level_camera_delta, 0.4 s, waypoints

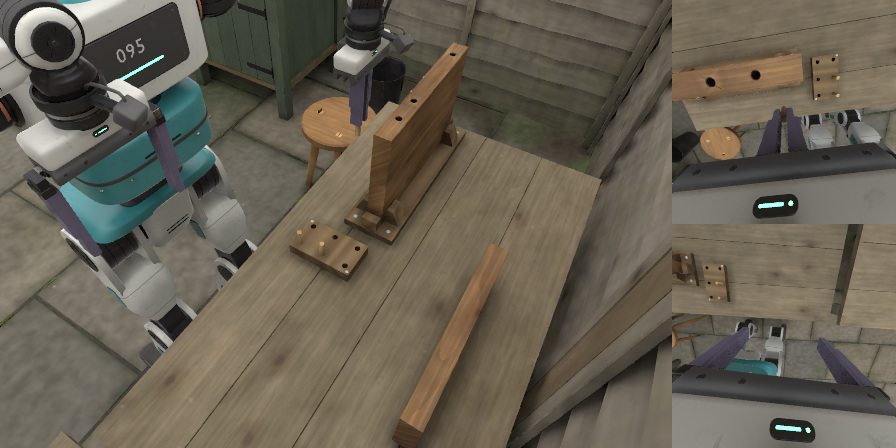R -269 473 395, 0 100 0, -60 0 -80, 128. L 49 602 761, 0 100 -1, -53 -1 -85, 11. Base. Camera 1596, 0 78 62, 100 0 0

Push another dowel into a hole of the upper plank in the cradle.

L599436594501500499491
